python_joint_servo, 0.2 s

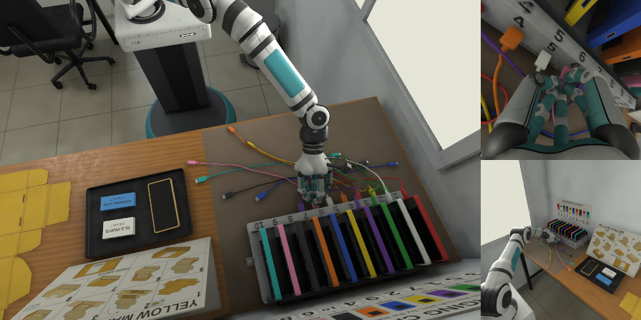R joints -39 70 54 116 -37 13, 795 423 851, 75 -9 -66, -23 -96 -13, 4, tips 0 -12 145, 21 -6 146, 7 7 146, -3 7 150, -4 -4 150. Torso joints 654. Base. Camera 937 183 1599, -38 6 -92, 20 98 -2
arm.servo_j([-0.680, 1.216, 0.935, 2.027, -0.639, 0.223])
arm.gripper.move(0.004)
arm.move_thumb(0.000, -0.012, 0.145)
arm.move_index(0.021, -0.006, 0.146)
arm.move_middle(0.007, 0.007, 0.146)
arm.move_ring(-0.003, 0.007, 0.150)
arm.move_little(-0.004, -0.004, 0.150)
torso.move(0.654)
base.move(0.000, 0.000, 0.000)

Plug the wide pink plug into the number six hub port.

arm.servo_j([-0.680, 1.213, 0.937, 2.028, -0.641, 0.225])
arm.gripper.move(0.001)
arm.move_thumb(0.000, -0.018, 0.146)
arm.move_index(0.018, -0.006, 0.145)
arm.move_middle(0.009, 0.012, 0.145)
arm.move_ring(-0.006, 0.009, 0.147)
arm.move_little(-0.013, -0.004, 0.150)
